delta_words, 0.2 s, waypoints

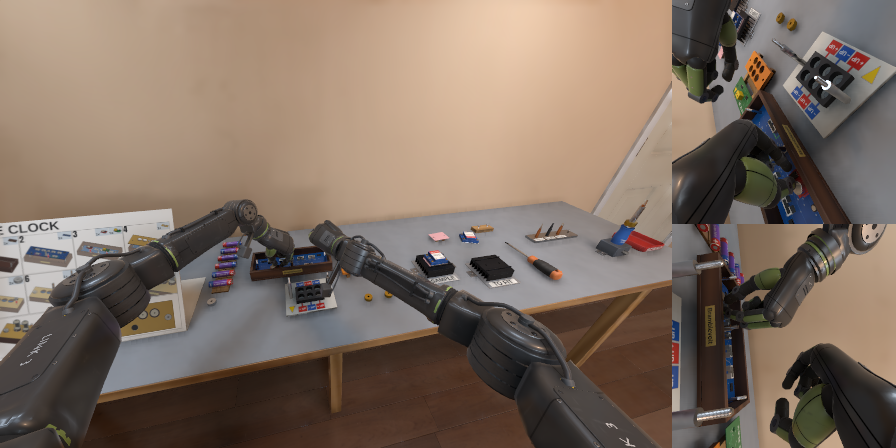R -29 429 601, 9 63 77, -82 -39 42, 4, tips 17 33 106, 18 61 108, 7 44 74, -10 40 66, -22 39 59. L -177 492 582, -22 95 24, -97 -17 -19, 0, tips 12 -36 124, 16 -57 125, 6 -43 74, -10 -40 66, -22 -39 60. Base. Camera 1335, 0 52 86, 100 0 0

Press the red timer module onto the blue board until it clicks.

R left 1 down 1 away 2 tipaway 0t500500500i500500500m500500499r500499499l500500500 L left 4 down 20 near 1 tipnear 1 open 1t508501501i500500500m500500500r500500500l500500500 B500499500
